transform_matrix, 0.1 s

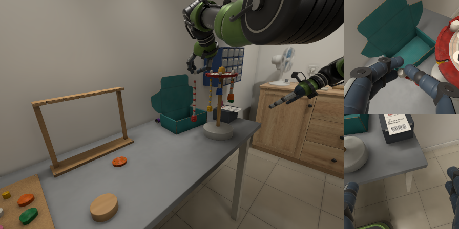R 330 -441 168, 70 -13 -70, -19 -98 0, 126, tips 0 -75 146, 12 74 147, -12 74 147. L 616 -165 333, 63 -33 -70, -72 -60 -36, 4, tips 0 13 145, 12 -6 146, -12 -12 147. Base. Camera 171 430 396, 67 -66 -35, -71 -70 -4
right matrix: 0.692 -0.189 0.697 0.330 -0.134 -0.982 -0.133 -0.441 0.709 -0.002 -0.705 0.168; gripper: 0.126; thumb: 0.000 -0.075 0.146; index: 0.012 0.074 0.147; middle: -0.012 0.074 0.147
left matrix: 0.301 -0.716 0.630 0.616 -0.731 -0.597 -0.330 -0.165 0.612 -0.361 -0.703 0.333; gripper: 0.004; thumb: 0.000 0.013 0.145; index: 0.012 -0.006 0.146; middle: -0.012 -0.012 0.147
base: 0.000 0.000 0.000

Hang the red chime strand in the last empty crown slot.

right matrix: 0.691 -0.188 0.697 0.330 -0.134 -0.982 -0.133 -0.440 0.710 -0.001 -0.704 0.168
left matrix: 0.269 -0.742 0.614 0.607 -0.744 -0.565 -0.356 -0.192 0.611 -0.361 -0.704 0.335; gripper: 0.000; thumb: 0.000 0.011 0.144; index: 0.012 -0.005 0.146; middle: -0.012 -0.008 0.146
